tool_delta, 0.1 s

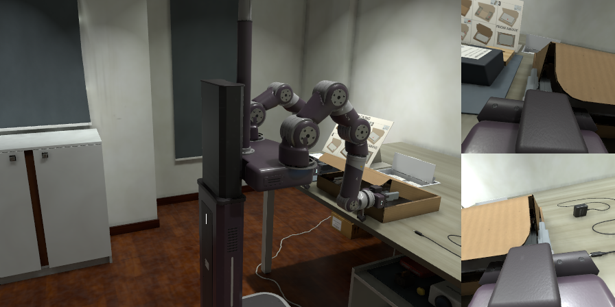R 643 556 1374, 93 3 38, 38 -1 -93, 7. L 483 557 1744, 92 3 39, 39 0 -92, 6. Base. Camera 662, 0 27 96, 100 -1 0

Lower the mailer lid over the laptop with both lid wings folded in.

R496498501500496501519 L496499501500499500520 B500500500
